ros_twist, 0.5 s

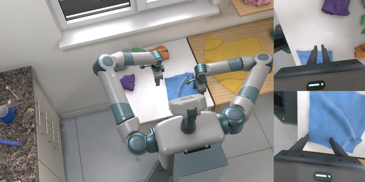R 458 -223 796, 0 0 -100, 100 0 0, 95. L 562 19 881, 0 0 -100, 100 0 0, 18. Base. Camera -485 254 2536, 52 -5 -85, -22 -97 -8

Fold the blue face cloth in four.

right_twist: {linear: {x: 0.079, y: -0.028, z: 0.081}, angular: {x: 0.00, y: 0.05, z: -0.06}}
right_gripper: {position: 0.096}
left_twist: {linear: {x: 0.067, y: -0.076, z: -0.028}, angular: {x: 0.01, y: 0.05, z: -0.09}}
left_gripper: {position: 0.018}
cmd_vel: {linear: {x: 0.000, y: 0.000}, angular: {z: 0.000}}
